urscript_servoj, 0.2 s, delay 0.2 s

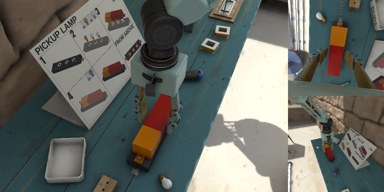R joints -33 62 74 0 44 -57, 827 522 70, -1 0 -100, 100 0 -1, 78. Torso joints 243. Camera 623 1045 801, 28 -60 -75, -90 -43 0
servoj([-0.5786, 1.0826, 1.2923, 0.0042, 0.7710, -0.9984])
rq_move(143)
set_torso([0.243])

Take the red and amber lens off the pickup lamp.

servoj([-0.5785, 1.0895, 1.2950, 0.0044, 0.7569, -0.9985])
